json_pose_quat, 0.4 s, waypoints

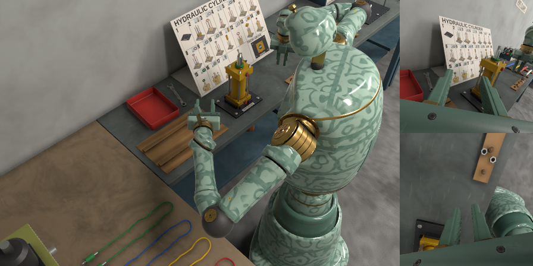R 270 -417 131, 0 1 -100, -100 -9 0, 18. L 434 52 235, 35 -94 -3, -94 -35 0, 44. Base. Camera -28 1064 1271, 30 -61 -73, -92 -40 -4
{"right": {"position": [0.270, -0.417, 0.131], "rotation": [0.003, -0.740, 0.673, 0.002], "gripper": 0.018}, "left": {"position": [0.434, 0.052, 0.235], "rotation": [0.395, 0.591, -0.409, 0.572], "gripper": 0.044}, "base": [0.000, 0.000, 0.000]}

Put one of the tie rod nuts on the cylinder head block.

{"right": {"position": [0.237, -0.462, 0.067], "rotation": [0.001, -0.884, 0.467, 0.001]}}
